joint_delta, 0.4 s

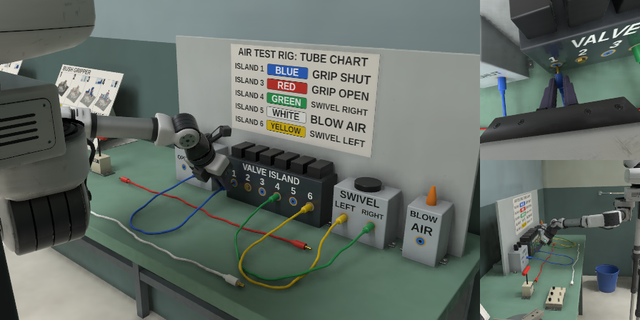R joints -80 95 98 105 111 49 -39, 812 244 58, 61 6 -79, 7 -100 -2, 13. Torso joints 602. Base. Camera 16 -583 521, 68 66 -33, 69 -72 -1

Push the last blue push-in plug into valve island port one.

R516498500478494499508487 B500500500
